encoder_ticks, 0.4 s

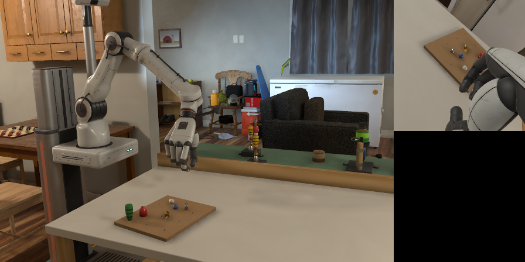R joints 3 29 98 -63 61 91, 668 -156 84, 4 1 -100, 17 -99 -1, 18, tips 24 39 155, 24 94 157, 9 62 105, -14 57 94, -30 55 84. Torso joints 522. Base. Camera 1377 -1389 535, -47 86 -21, 88 47 -3
2085,2376,3168,1329,2741,3084,18,24,39,155,24,94,157,9,62,105,-14,57,94,-30,55,84,522,0,0,2048

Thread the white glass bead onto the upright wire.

2184,2468,3060,1325,2771,3043,18,24,39,155,24,94,157,9,62,105,-15,57,94,-30,55,84,522,0,0,2048
